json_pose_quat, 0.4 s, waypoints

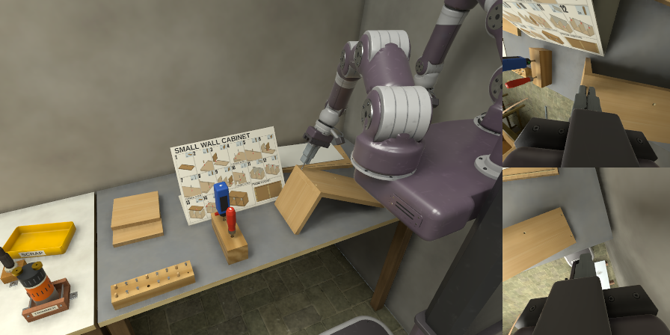R 382 -274 1118, -1 -1 -100, -20 -98 1, 0. L 491 92 1009, 1 46 -89, 0 -89 -46, 6. Base. Camera -338 649 1659, 76 -31 -57, -39 -92 -2
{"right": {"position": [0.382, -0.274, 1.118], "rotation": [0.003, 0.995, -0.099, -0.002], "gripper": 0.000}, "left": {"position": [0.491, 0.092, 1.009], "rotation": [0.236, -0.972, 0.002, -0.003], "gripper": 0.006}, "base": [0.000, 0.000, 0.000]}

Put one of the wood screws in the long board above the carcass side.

{"left": {"position": [0.491, 0.097, 0.998], "gripper": 0.000}}
